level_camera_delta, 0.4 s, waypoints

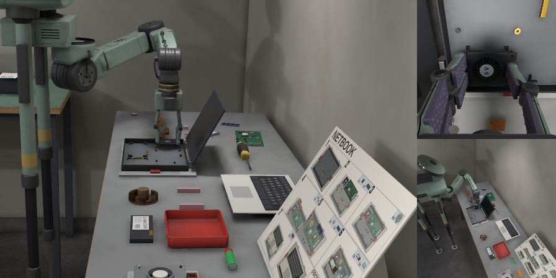R -106 549 1916, 0 100 0, -100 0 -10, 49. Base. Camera 592, 1 28 96, 100 -4 0

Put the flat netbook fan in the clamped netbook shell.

R500510500500500500495 B500500500
